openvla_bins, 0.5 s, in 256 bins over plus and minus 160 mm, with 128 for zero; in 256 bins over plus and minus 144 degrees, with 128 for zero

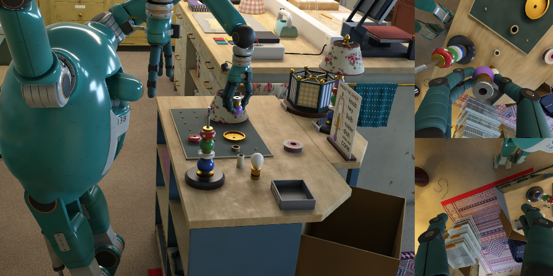R -112 -133 1226, -5 91 42, 11 -41 90, 126, tips 0 -75 146, 12 74 147, -12 74 147. L 98 -102 1757, -6 91 42, 77 -22 60, 31, tips 0 24 146, 12 -23 147, -12 -24 146. Base. Camera 1651, 6 -91 -42

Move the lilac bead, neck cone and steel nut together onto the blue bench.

128 128 128 128 128 128 255 128 128 128 128 128 128 128 128 128 178 180 190 128 128 128 31 128 128 128 128 128 128 128 128 128 128 128 128
